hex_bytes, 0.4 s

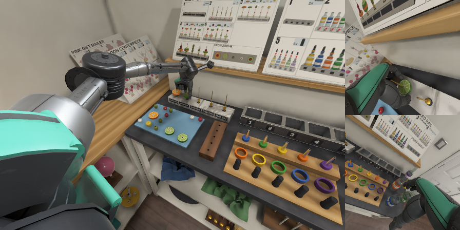R 383 233 88, 0 100 0, 65 0 76, 96, tips 15 -12 123, 21 106 124, 4 106 125, -13 107 122, -28 104 102. L 41 443 673, 7 100 2, 30 0 -96, 30, tips 14 -15 125, 15 -77 125, 7 -43 69, -10 -41 61, -21 -40 55. Base. Head 41 35. Camera 514, -6 66 75, 100 9 0

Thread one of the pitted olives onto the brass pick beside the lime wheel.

8008008008008008000008008008008008008008008008008008008008008008007FB809770800800800B097FF7F080080081580080180183880280281F7FF80782A800800800800800
